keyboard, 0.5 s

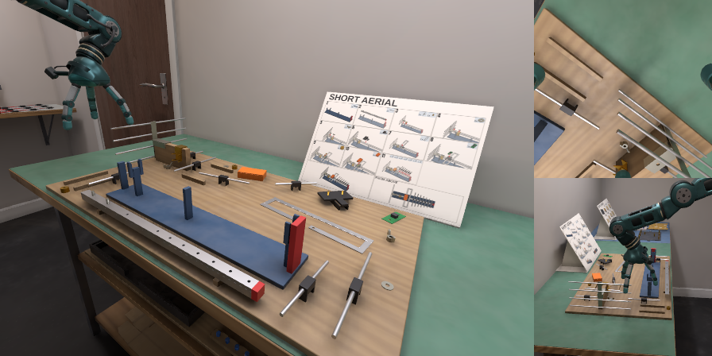R -474 152 751, 1 100 1, 38 -2 92, 148, tips 0 -84 153, 73 42 153, -73 42 153. Base. Camera 315, 2 38 93, 100 -5 0

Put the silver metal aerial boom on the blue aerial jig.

B 59 -4 -8.1
